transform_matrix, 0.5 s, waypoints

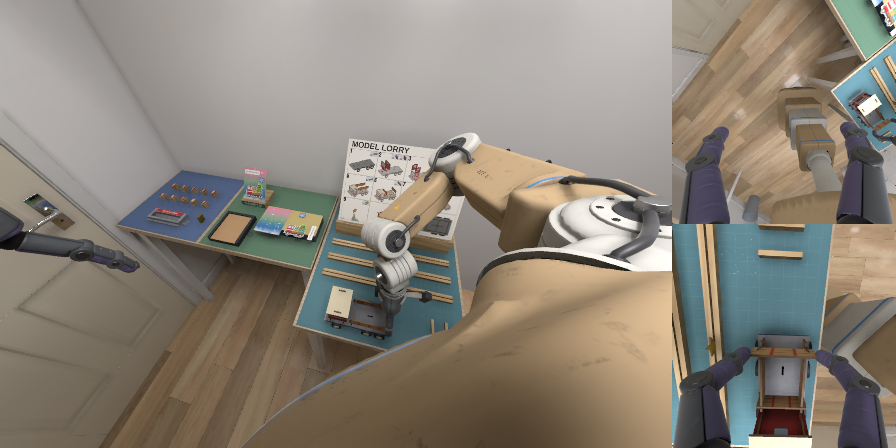R 177 -305 940, -10 -9 -99, -65 76 -1, 75, tips 0 -47 146, 0 44 147. L 376 162 1306, 0 0 -100, 0 -100 0, 126, tips 0 75 146, 0 -74 147. Base. Head -36 48. Camera 79 -47 1569, 54 -39 -75, -59 -81 0
right matrix: -0.757 -0.646 -0.102 0.177 -0.639 0.763 -0.094 -0.305 0.138 -0.006 -0.990 0.940; gripper: 0.075; thumb: 0.000 -0.047 0.146; index: 0.000 0.044 0.147
left matrix: 1.000 0.000 -0.002 0.376 0.000 -1.000 0.001 0.162 -0.002 -0.001 -1.000 1.306; gripper: 0.126; thumb: 0.000 0.075 0.146; index: 0.000 -0.074 0.147
base: 0.000 0.000 0.000
head: -0.627 0.838

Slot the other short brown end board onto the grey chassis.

right matrix: -0.756 -0.647 -0.101 0.176 -0.640 0.763 -0.093 -0.305 0.137 -0.006 -0.991 0.928; gripper: 0.060; thumb: 0.000 -0.036 0.145; index: 0.000 0.026 0.145
left matrix: 1.000 0.000 -0.001 0.376 0.000 -1.000 0.000 0.162 -0.001 0.000 -1.000 1.306
head: -0.626 0.838
